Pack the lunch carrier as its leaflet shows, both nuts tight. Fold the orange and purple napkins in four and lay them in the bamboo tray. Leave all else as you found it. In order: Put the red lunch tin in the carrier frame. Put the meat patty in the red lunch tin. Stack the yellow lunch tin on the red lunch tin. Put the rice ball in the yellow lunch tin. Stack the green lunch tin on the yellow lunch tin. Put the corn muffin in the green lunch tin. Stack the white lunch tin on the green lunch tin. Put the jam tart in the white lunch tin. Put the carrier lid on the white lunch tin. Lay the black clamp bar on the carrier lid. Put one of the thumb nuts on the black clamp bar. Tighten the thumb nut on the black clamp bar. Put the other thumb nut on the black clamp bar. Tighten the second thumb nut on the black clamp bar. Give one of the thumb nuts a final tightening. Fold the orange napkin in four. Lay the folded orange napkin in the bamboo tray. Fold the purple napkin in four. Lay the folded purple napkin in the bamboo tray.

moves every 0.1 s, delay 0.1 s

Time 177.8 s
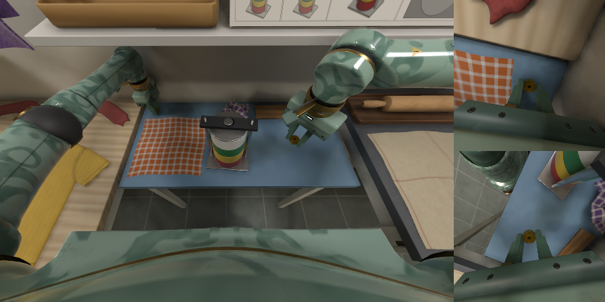C561 R548591309500600500428500570024e617526287 L423626370500600500499500600024e410563298

R492481494500484500500
R491484496500484500500
R491487497500484500500
R490489499500484500500
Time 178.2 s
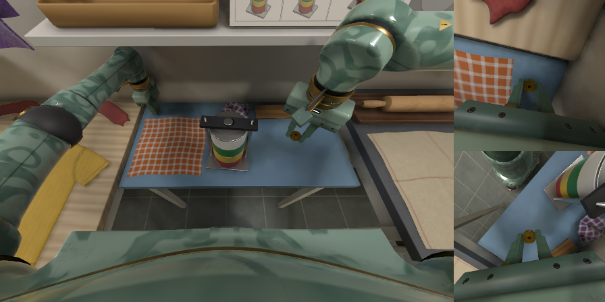C561 R545583306500600500413500550024e615520288 L423626370500600500499500600024e410563298

R489490500500484500500
R489491500500484500500
R489491499500485500500
R488491499500485500500
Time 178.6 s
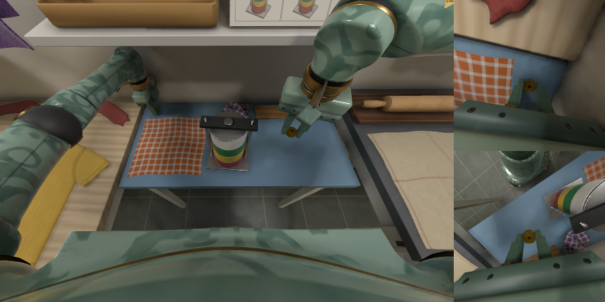C561 R540578306500600500404500527024e611517291 L423626369500600500499500600024e410563298

R488491500500484500500
R488491500500484500500
R489491500500484500500
R488491500500484500500
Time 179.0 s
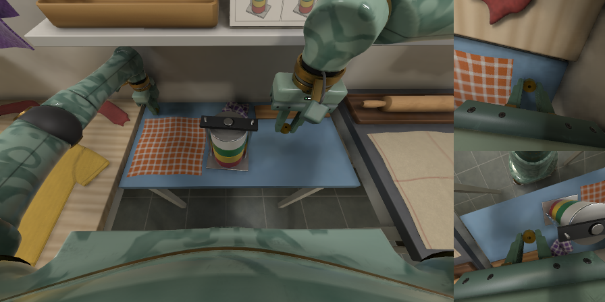C561 R535575306500600500400500502024e606513293 L423626369500600500499500600024e410563298

R488492500500484500500
R488494501500484500500
R489496502500484500500
R489498503500484501500
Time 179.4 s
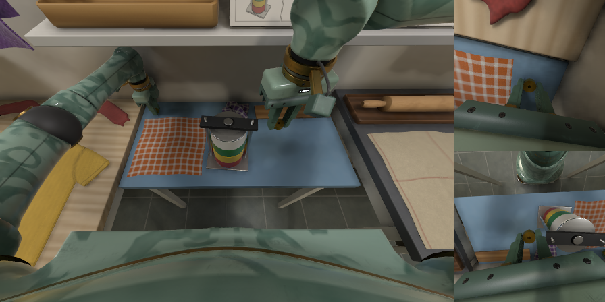C561 R530571307500600500403500478024e601511296 L423626369500600500499500600024e410563298

R489499504500484501500
R489500504501484500500
R489500504501485500500
R491500503500488500500
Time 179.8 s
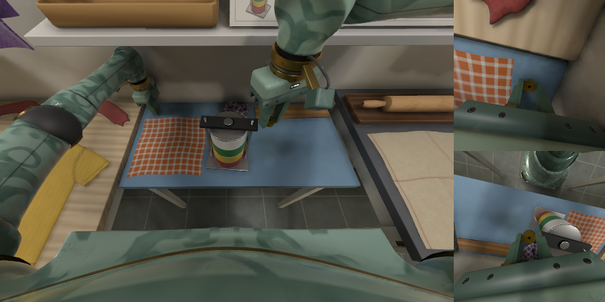C561 R525571308500600500411500454024e596509298 L423626369500600500499500600024e410563298

R494500502500491500500
R497500501
R499500500500499500500
hold
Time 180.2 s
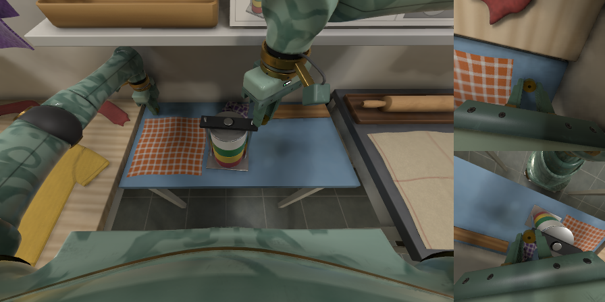C561 R522571310500600500418500442024e593509299 L423626369500600500499500600024e410563298

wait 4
R499500500
R497500501
R495501503
R493501504
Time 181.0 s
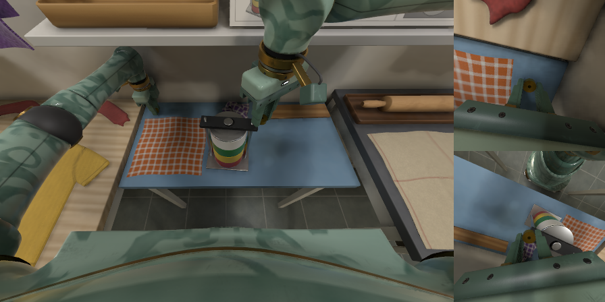C561 R521572310500600500418500442024e592509300 L423626369500600500499500600024e410563298

R492502504
R493502504
R495501503
R496500502
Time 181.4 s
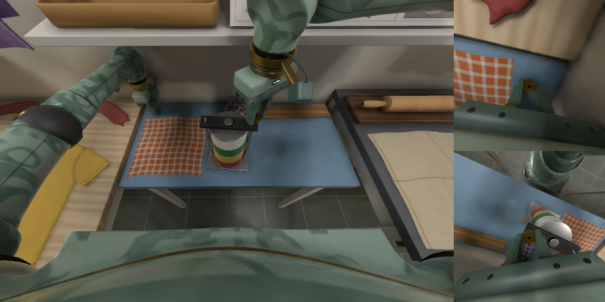C561 R518573312500600500418500442024e589510301 L423626369500600500499500600024e410563298

hold
hold
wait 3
R500501500
hold
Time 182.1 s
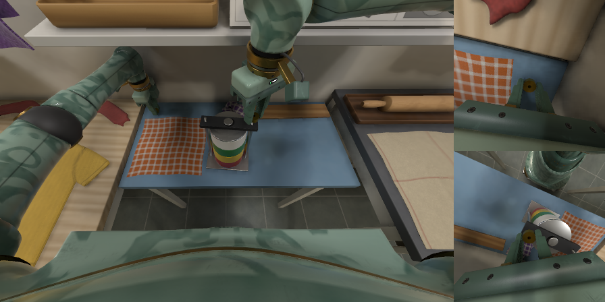C561 R517573313500600500419500442024e588510302 L423626369500600500499500600024e410563298

R500502499
R500502499
hold
R500501500
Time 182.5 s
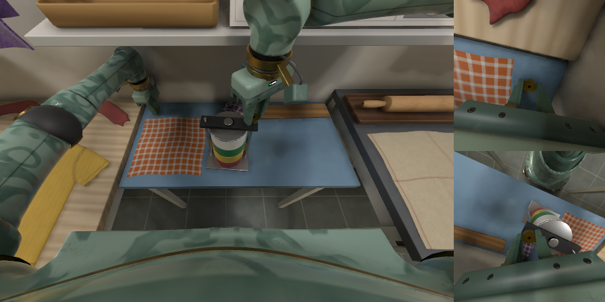C561 R517574313500600500418500442024e588510302 L423626369500600500499500600024e410563298

hold
hold
R500500499
hold
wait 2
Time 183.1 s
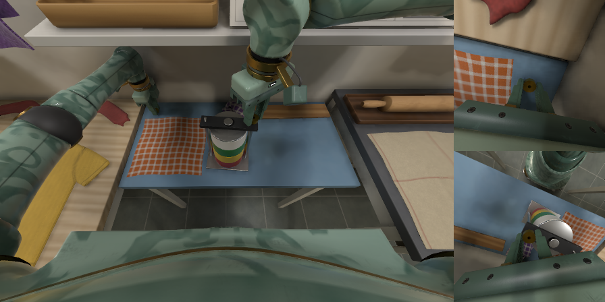C561 R517574313500600500418500442024e588511302 L423626369500600500499500600024e410563298

R500500500
R500501500
R500501499
R500501499
hold
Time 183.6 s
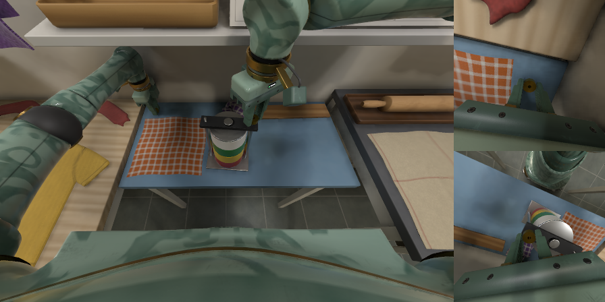C561 R517575313500600500418500442024e588511302 L423626369500600500499500600024e410563298

R500501499
hold
hold
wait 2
R500501500500503500500
